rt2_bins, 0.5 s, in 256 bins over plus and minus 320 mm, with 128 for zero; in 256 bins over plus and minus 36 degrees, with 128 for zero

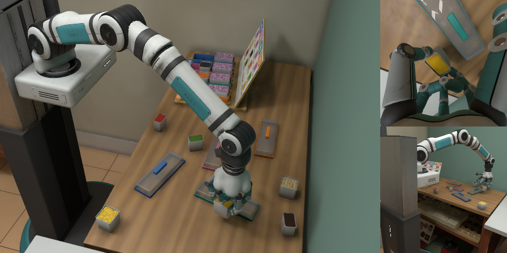R 717 -240 83, 0 0 -100, 95 -31 0, 38, tips 0 -48 147, 110 -36 130, 9 14 146, -9 14 146, 20 7 94. Base. Camera 810 -951 954, -22 74 -64, 95 30 2

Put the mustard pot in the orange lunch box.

0 106 170 142 128 128 203 218 128 128 128 128 128 128 128 128 128 128 128 128 128 128 128 128 128 128
